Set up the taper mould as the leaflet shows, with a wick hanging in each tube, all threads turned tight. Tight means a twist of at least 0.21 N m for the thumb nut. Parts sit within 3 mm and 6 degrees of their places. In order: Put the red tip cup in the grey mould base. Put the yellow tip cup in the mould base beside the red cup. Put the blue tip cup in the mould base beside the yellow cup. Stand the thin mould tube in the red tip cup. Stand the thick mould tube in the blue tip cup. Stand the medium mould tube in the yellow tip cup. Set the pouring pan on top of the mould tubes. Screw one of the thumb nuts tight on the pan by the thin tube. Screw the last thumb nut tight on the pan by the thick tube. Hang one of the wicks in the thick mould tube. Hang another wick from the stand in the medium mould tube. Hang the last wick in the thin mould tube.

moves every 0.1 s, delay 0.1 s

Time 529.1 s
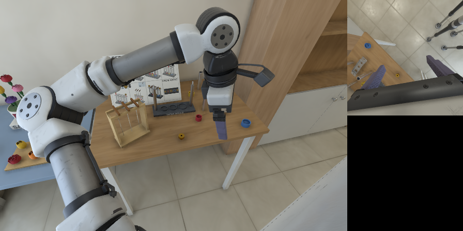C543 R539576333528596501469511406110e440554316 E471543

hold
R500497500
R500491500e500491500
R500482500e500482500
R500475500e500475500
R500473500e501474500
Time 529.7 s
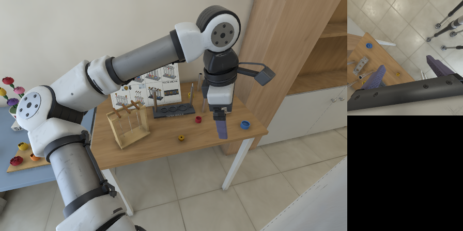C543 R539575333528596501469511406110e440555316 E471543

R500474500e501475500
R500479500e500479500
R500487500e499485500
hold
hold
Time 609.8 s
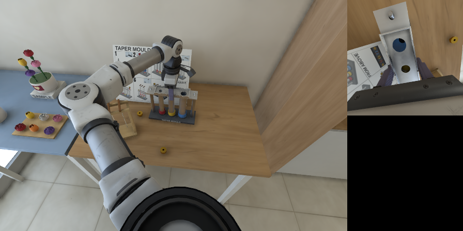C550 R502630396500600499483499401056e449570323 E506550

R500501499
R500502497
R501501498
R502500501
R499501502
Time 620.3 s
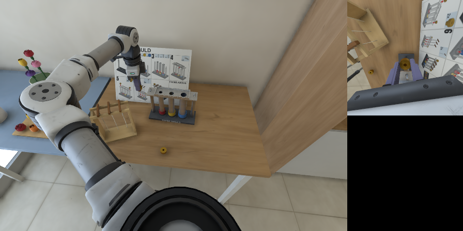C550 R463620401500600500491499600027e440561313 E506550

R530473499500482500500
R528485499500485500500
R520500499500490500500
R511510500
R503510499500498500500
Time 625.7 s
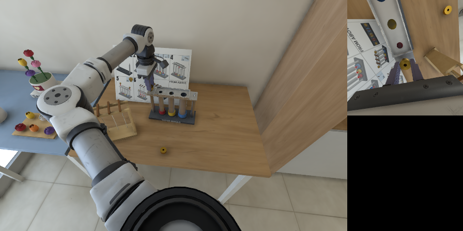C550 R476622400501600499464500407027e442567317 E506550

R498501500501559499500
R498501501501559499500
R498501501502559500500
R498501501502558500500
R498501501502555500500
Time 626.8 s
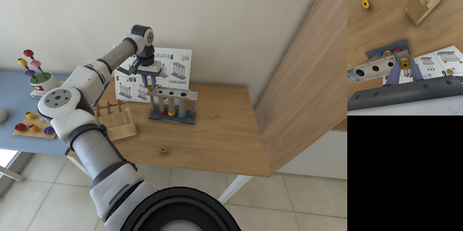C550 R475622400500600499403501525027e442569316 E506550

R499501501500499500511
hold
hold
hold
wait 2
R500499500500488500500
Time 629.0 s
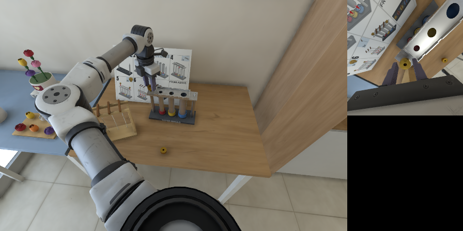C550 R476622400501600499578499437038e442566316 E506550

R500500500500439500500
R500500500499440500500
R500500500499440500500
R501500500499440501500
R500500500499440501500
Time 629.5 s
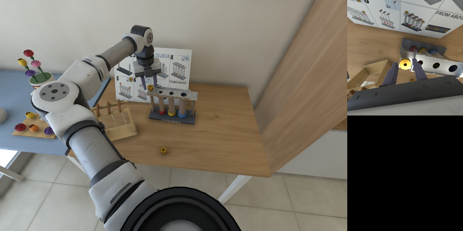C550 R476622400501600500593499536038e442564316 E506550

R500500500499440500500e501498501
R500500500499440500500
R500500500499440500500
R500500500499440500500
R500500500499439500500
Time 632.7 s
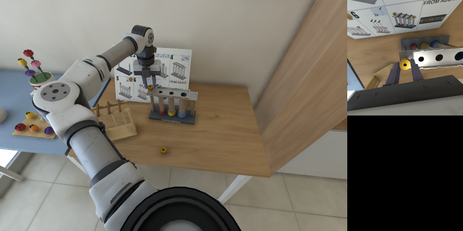C550 R476622400500600500599500488027e442564316 E506550

R500500500501560499500
R500500500501560499500
R500500500501560499500
R500500500501561499500
R500500500501561499500
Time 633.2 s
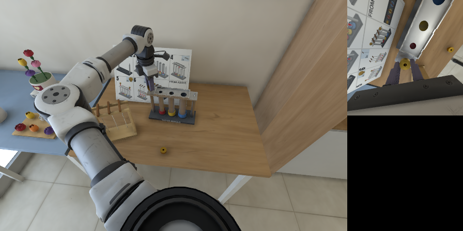C550 R476622400501600500540499408027e442566316 E506550

R500500500501561500500
R500500500501560500500
R500500500501560500500
R500500500501560499500
R500500500501561499500
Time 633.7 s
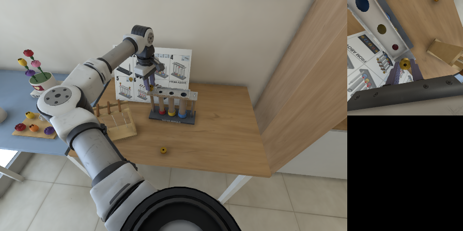C550 R476622400500600499440499420027e442567316 E506550

R500500500501561499500
R500500500502560499500
R500500500502560499500
R500500500501548499500
R500500500500526499500
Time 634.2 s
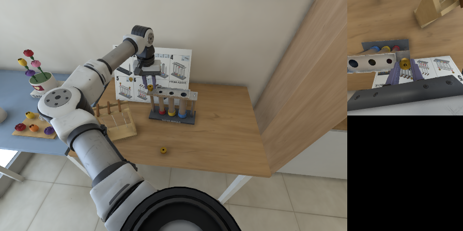C550 R476622400500600500401500511027e442569316 E506550

hold
hold
hold
R500500500500500500511
hold
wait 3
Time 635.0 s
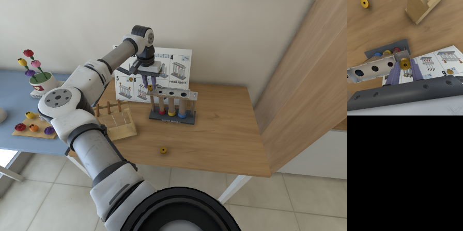C550 R476622400500600499403500524028e442569316 E506550

hold
R500500500500487500500
R500500500499465500500
R500500500499447500500e500502500
R500500500499441500500
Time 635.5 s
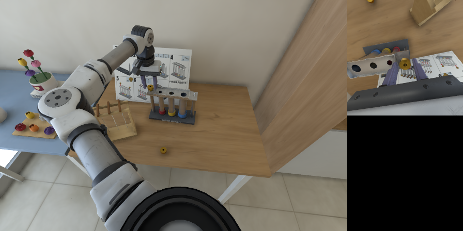C550 R476622400500600499400500504038e442569316 E506550

R500500500499440500500
R500499500499440501500
R500500500499440501500
R500500500499440500500
R500500500499439500500
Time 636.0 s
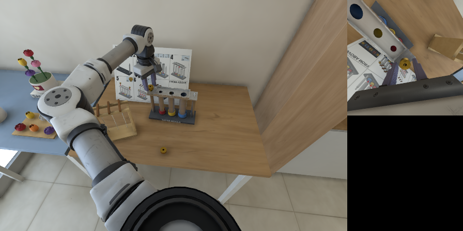C550 R476622400501600499446500416038e442568316 E506550

R500500500499439500500
R500500500499440501500
R500500500499440501500e499499498
R500500500499440501500
R500500500499440500500
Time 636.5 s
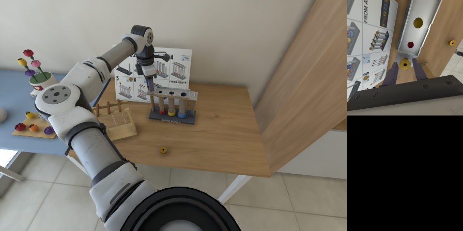C550 R476622400501600499546499411038e442566316 E506550

R500500500499440500500
R500500500500440500500
R500500500499440501500
R500500500499439501500
R501500500499439500500
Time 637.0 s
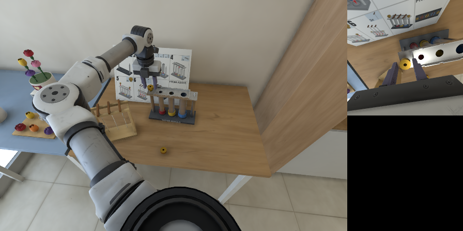C550 R475622400501600500600499495038e442565316 E506550

R500500500499440500500e500499500
R499500500499440500500
R500500500499440501500
R500500500499440501500
R501500500499440501500
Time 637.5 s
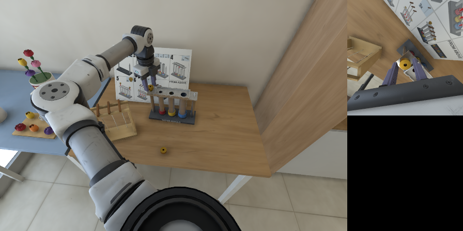C550 R475622400501600500554500584038e442563316 E506550

R500500500499439500500
R500500500499439500500
R500500500499452500500
R500500500500475500500
hold
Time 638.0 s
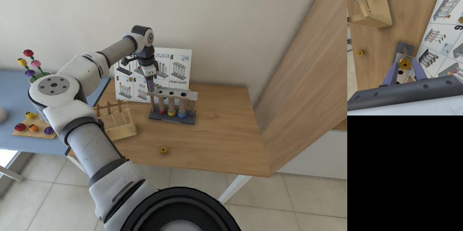C550 R476622400501600500455501589038e443560316 E506550

hold
R500500500499500500486
hold
hold
R500500500
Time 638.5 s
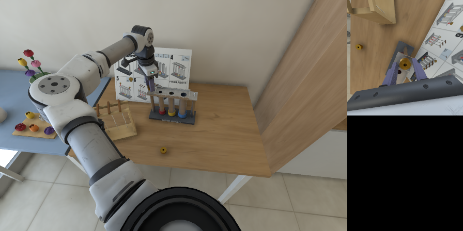C550 R476622400501600499453501588038e443560316 E506550

hold
hold
R500500500501513500500
R500500500501535500495
R500500500501553500500
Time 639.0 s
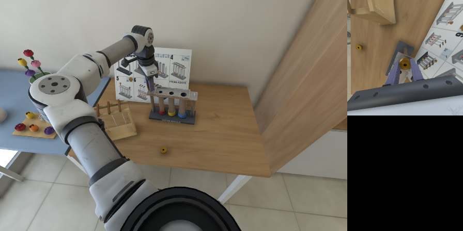C550 R476622400501600499457501590028e443560316 E506550

R500500500501559500500
R500500500501560499500
R500500500501560499500
R500500500502560499500
R500500500502560499500
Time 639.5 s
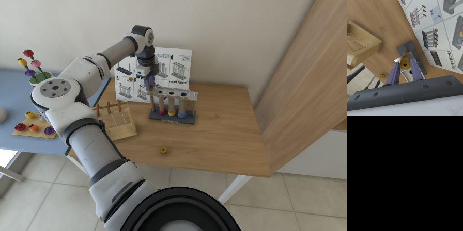C550 R476622400500600499551501586027e443562316 E506550

R500500500502561499500
R500500500501561499500
R500500500501560499500
R500500500501560499500
R500500500501561499500
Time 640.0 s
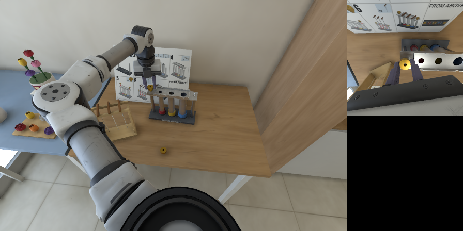C550 R476622400500600500600500499027e442564316 E506550

R500500500501561499500
R500500500501560499500
R500500500501560499500
R500500500501560499500
R500500500501560500500
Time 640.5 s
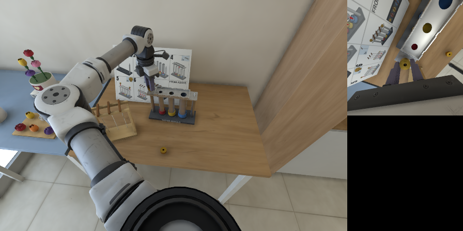C550 R476622400501600500549499413027e442566316 E506550

R500500500501560500500
R500500500501561500500
R500500500501561499500
R500500500501561499500
R500500500501560499500
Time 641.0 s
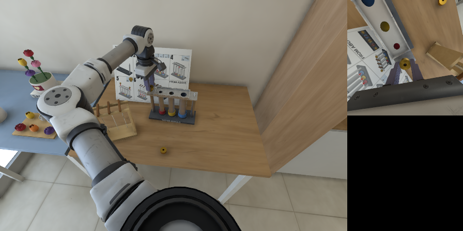C550 R476622400501600499448499414027e442568316 E506550

R500500500502560499500
R500500500502560499500
R500500500501560499500
R500500500501548499500
R500500500500526500500
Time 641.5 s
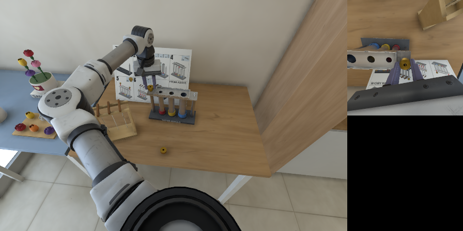C550 R476623400500600499400500501027e442569316 E506550

R500500500500508500500
hold
hold
R500500500500500500511
hold
hold
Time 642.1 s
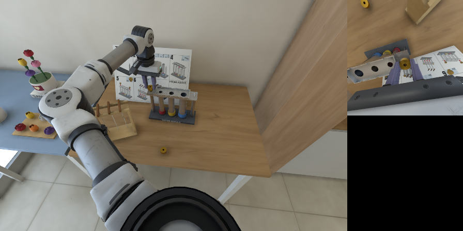C550 R476623400500600499403500524027e442569317 E506550

hold
hold
hold
R500500500500487500500
R500500500500465500500e499502499
R500500500499448500500
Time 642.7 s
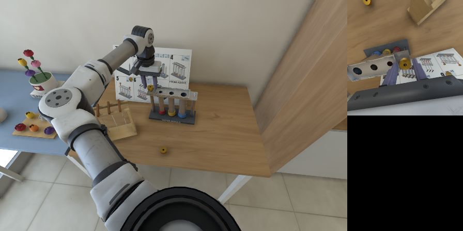C550 R476623400500600499401500513038e442569317 E506550

R500500500499441500500
R500500500499440500500
R500500500499439500500
R500500500499440500500
R500500500499440501500
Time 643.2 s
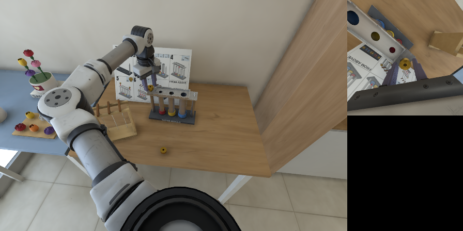C550 R476622400501600499437500422038e442568316 E506550

R500500500499440501500
R500499500499439500500e500501501
R500500500499439500500
R500500500499440500500
R500500500499440501500
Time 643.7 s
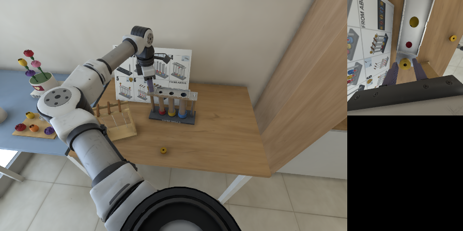C550 R476623400501600499536499407038e442568316 E506550

R500500500499440501500
R500500500499440500500
R500500500499440500500
R500500500499440500500
R500500500499440501500
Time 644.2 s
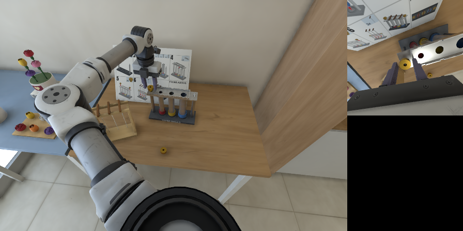C550 R476623400501600499599499484038e442566316 E506550

R500500500499439501500
R500500500499439501500
R500500500499440500500
R500500500499440500500
R500500500499440501500e501497500
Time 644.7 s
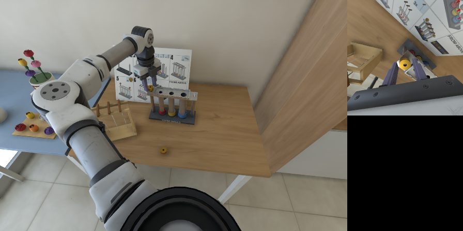C550 R476623400501600500563500578038e442563316 E506550

R500500500499440501500
R500500500499440501500
R500500500499439500500
R500500500499452500500
R500500500500474500500
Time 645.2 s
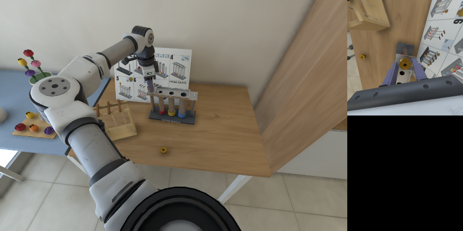C550 R476623400501600500464501593038e443561316 E506550

hold
hold
R500500500500501500486
hold
hold
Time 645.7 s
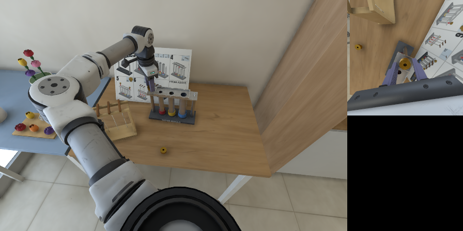C550 R476623400500600500453500588038e443560316 E506550

hold
hold
hold
R500500500500512500495
R500500500500535500500
R500500500501553500500
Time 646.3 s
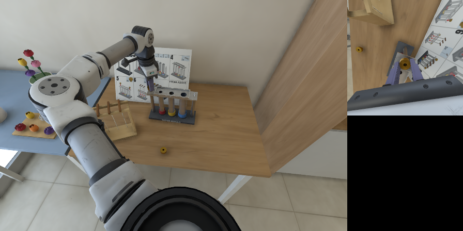C550 R476623400500600500463500593027e443560316 E506550

R500500500501559500500
R500500500501560499500
R500500500501560499500
R500500500502560499500
R500500500502560499500
